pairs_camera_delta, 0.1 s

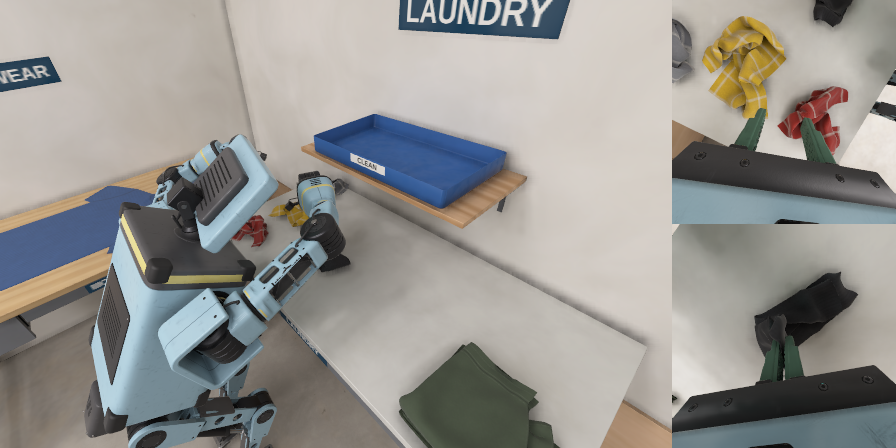R -65 40 1204, 11 87 49, -34 -43 84, 5. L -320 -147 1407, 34 85 40, -54 52 -66, 50. Base. Camera 860, -6 -80 -59

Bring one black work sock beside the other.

R: position x=-4 y=+13 z=+26 rotation rx=-0.5 ry=-5.3 rz=-4.4 grip=-5 | L: position x=+0 y=+0 z=+0 | base forward=+0 left=+0 turn_left=+0.0
